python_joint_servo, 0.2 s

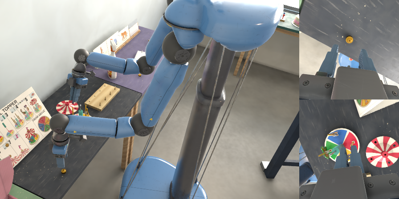R joints -11 12 91 18 -92 -47, 528 -58 147, 11 34 -93, 88 -47 -7, 10. L joints 12 8 89 2 -96 -6, 482 291 92, 2 -3 -100, 9 -100 3, 46. Torso joints 721. Base. Camera 162 1113 1141, -1 -78 -62, -99 -8 12
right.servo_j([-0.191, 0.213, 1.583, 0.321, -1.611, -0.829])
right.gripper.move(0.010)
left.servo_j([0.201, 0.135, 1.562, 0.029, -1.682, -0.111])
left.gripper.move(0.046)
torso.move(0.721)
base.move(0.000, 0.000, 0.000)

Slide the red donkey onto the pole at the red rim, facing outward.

right.servo_j([-0.202, 0.229, 1.546, 0.348, -1.567, -0.957])
right.gripper.move(0.006)
